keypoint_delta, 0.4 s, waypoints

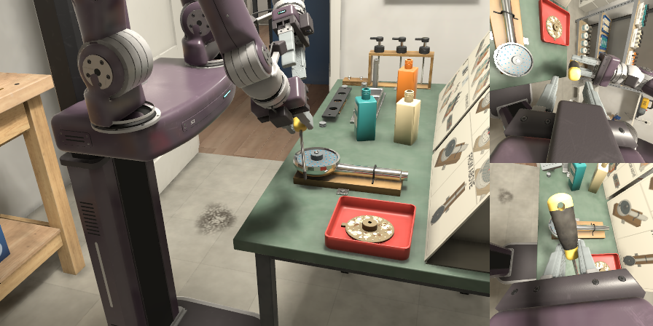R 79 388 921, 41 72 56, 91 -30 -27, 27. L 80 308 1026, -1 66 -75, -39 -70 -60, 50. Base. Camera 577, -3 45 89, 100 7 0

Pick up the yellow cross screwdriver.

R500500500509497497492502502 L500510479 B500500500
